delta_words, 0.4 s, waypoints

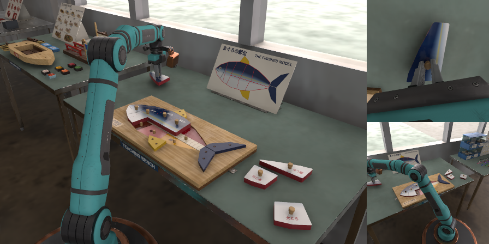R -154 611 1608, 0 100 0, 47 0 88, 15. Base. Camera 663, -1 49 87, 100 3 0

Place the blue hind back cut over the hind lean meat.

R right 14 up 49 near 51 ccw 15 close 15 B500500500
